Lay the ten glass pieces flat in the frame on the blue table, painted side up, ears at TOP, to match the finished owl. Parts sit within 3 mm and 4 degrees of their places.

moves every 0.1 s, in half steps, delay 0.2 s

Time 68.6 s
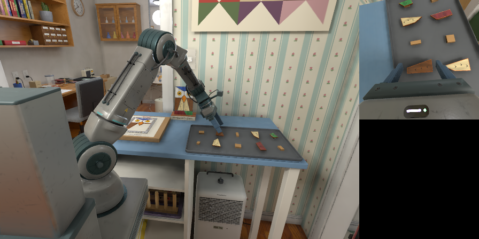C521 R549597467555582485473500404087e480503411

hold
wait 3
R500508500
R500516500
R500516502
R500512502
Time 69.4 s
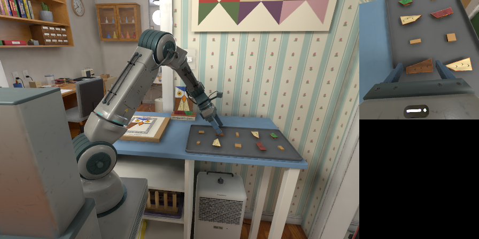C521 R549599467555582485473501404087e480503411

R500506500
hold
hold
R500500500500500500485
hold
hold
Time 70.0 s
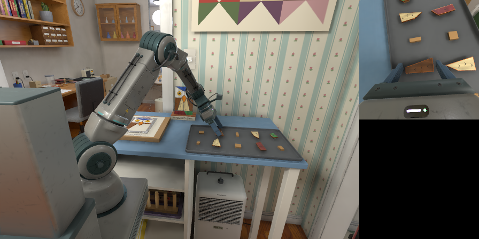C521 R549601467555582485473501404087e481504412

R500500500500500500493
hold
R500500500500500500504
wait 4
R500488500502498500500
R498476500502490500500
R489468502500476500500e489476467
R479466504500464500500
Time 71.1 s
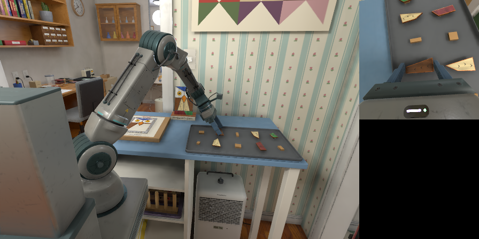C521 R549599467555582487475501403076e481504412

R466468507500452500500
R451474510500446500500
R445482511500444502500
R443486508500442502500
R441490508500442500500
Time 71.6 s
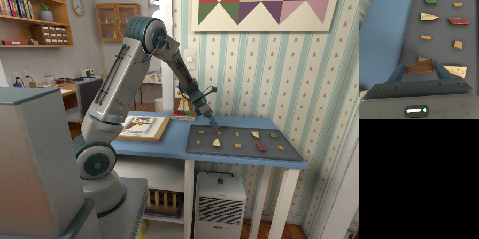C521 R540592469557582509515501401076e474495401

R439494509500442500500
R438498511500444502500
R439498509502444502500
R439498509502442502500
R437500507500442502500
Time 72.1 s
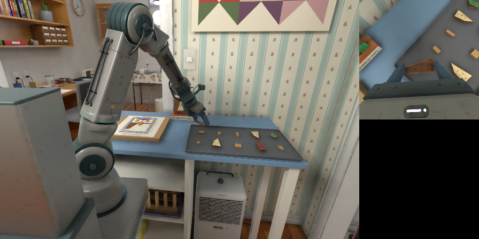C521 R524590471544582536564500423076e466489390

R439502507500442500500
R439500509502442500500
R437500509502442502500
R437498507500444502500
R437498507500442502500
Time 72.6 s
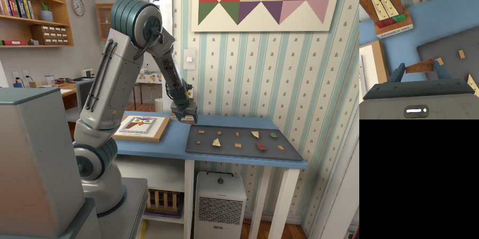C521 R507590473519582554594499467076e473489375

R437500507502442502500
R439500507502442502500
R435500507500442500500
R435500507500442500500
R436502505500444502500
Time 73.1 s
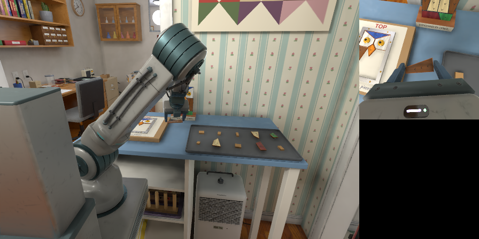C521 R490590475489582556598499520076e497506361

R438502503500444502500
R438502503500442500500
R436502503500442500500
R438504503500442500500
R438506503500442500500
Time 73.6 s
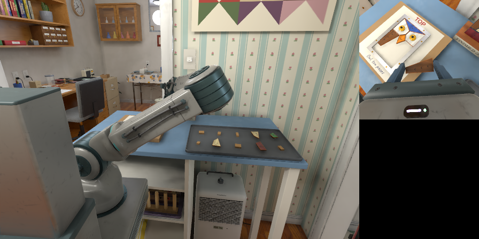C521 R473590476462582542573499568076e515527365

R440508504500444500500
R446510503500450500500
R455512501500458500500
R467514499500466502500
R480516500500474502500
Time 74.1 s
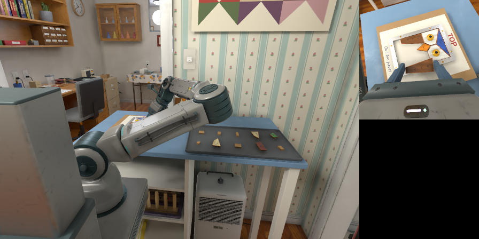C521 R457592477446582518531499595076e522541383

R490516500500484500500
R496512499500492498500
R498506500
hold
hold
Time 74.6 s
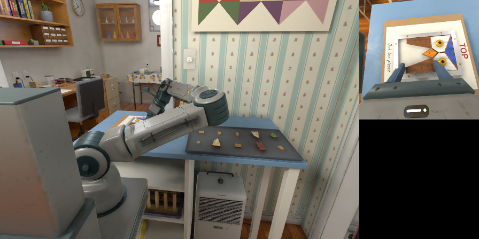C521 R453596476444582509514499599076e523547391

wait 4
R500504500504500501500
R500508498508500500500
R500510498
R498508500
R501504504
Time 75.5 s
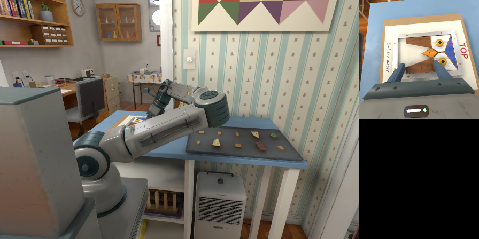C521 R453597476444582512514495599076e523548390

R503500505
hold
hold
hold
R500500500500500500510
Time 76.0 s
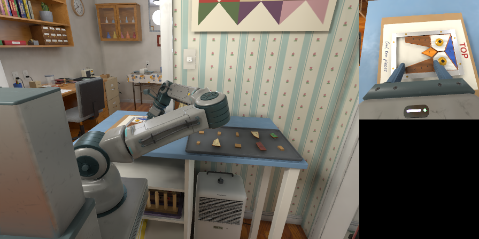C521 R453598477444582512514495599076e523548390

R500500500500500500504
hold
hold
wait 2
R500488500500502500500
R502478498500508500500
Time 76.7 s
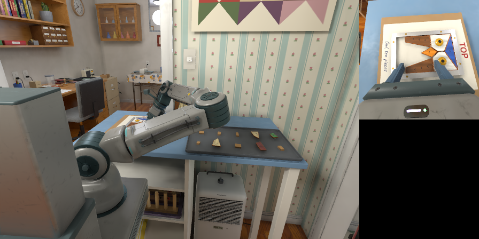C521 R453598477444582512514495599080e523549390

R513474495500522500500
R526476491500534500506
R539478488500546500500
R548484486498552500500
R551490482498554500500e476440419
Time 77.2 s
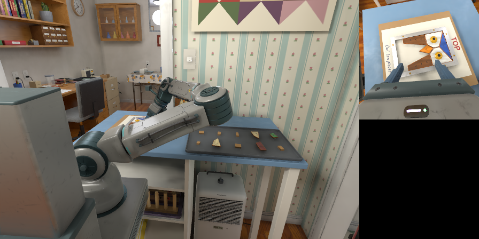C521 R457592476447582522532495594086e523543384

R553494483498554500500
R553496481498554500500
R553496481500554500500
R555496483500554500500
R558498486500554500500
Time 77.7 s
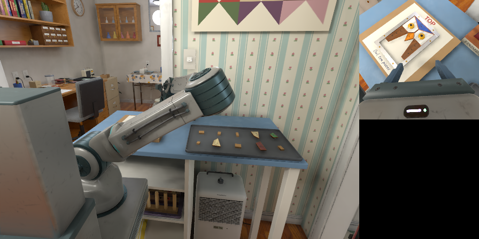C521 R473590471467582546578497562086e513525360

R567500494498554500500
R572500497498554500500
R574500499500554500500e427426509
R571500495500556500500
R567498492498556500500
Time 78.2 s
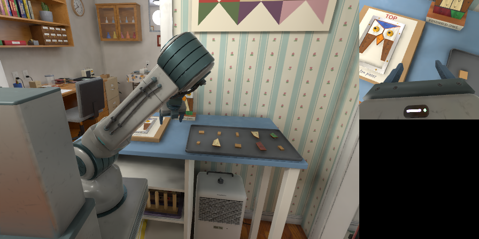C521 R489590469490583555598497521086e501510355

R564500489498554500500
R561500484500554500500
R557500481500554500500
R554500477498554500500
R551500472498554502500
